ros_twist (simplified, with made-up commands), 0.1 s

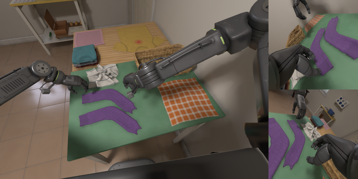R 444 -37 953, 0 0 -100, 87 49 0, 32, tips 13 20 104, 18 63 105, 3 65 105, -10 67 102, -23 69 92. L 521 225 879, 0 -1 -100, -13 99 -1, 38, tips 13 -15 104, 18 -65 105, 3 -66 105, -10 -67 102, -23 -69 92. Base. Head -8 55. Camera 126 -9 1412, 57 -8 -82, -14 -99 0

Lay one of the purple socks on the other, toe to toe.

right_twist: {linear: {x: -0.024, y: 0.010, z: -0.178}, angular: {x: 0.03, y: 0.02, z: 0.39}}
right_gripper: {position: 0.042}
right_thumb: {thumb_x: 0.000, thumb_y: 0.000, thumb_z: 0.000}
right_index: {index_x: 0.000, index_y: 0.000, index_z: 0.000}
right_middle: {middle_x: 0.000, middle_y: 0.000, middle_z: 0.000}
right_ring: {ring_x: 0.000, ring_y: 0.000, ring_z: 0.000}
right_little: {little_x: 0.000, little_y: 0.000, little_z: 0.000}
left_twist: {linear: {x: 0.000, y: -0.006, z: -0.052}, angular: {x: 0.04, y: 0.00, z: 0.00}}
left_gripper: {position: 0.041}
left_thumb: {thumb_x: 0.000, thumb_y: 0.000, thumb_z: 0.000}
left_index: {index_x: 0.000, index_y: 0.000, index_z: 0.000}
left_middle: {middle_x: 0.000, middle_y: 0.000, middle_z: 0.000}
left_ring: {ring_x: 0.000, ring_y: 0.000, ring_z: 0.000}
left_little: {little_x: 0.000, little_y: 0.000, little_z: 0.000}
cmd_vel: {linear: {x: 0.000, y: 0.000}, angular: {z: 0.00}}
head: {pan: 0.00, tilt: 0.00}
